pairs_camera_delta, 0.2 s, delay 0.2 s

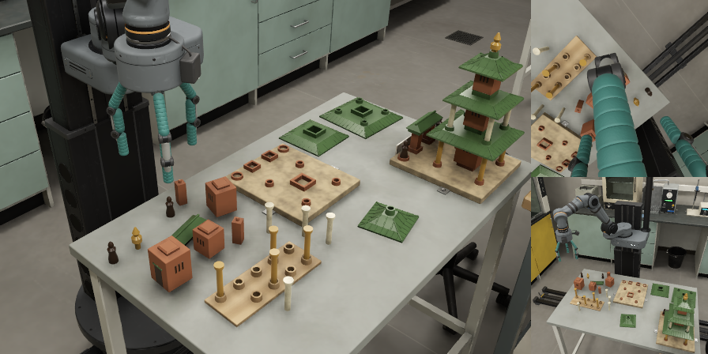R -168 -33 993, -1 82 57, -68 41 -60, 115. Camera 856, 0 -82 -57

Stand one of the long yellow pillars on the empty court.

position x=+48 y=+89 z=+54 rotation rx=-0.1 ry=+0.1 rz=-0.1 grip=-58
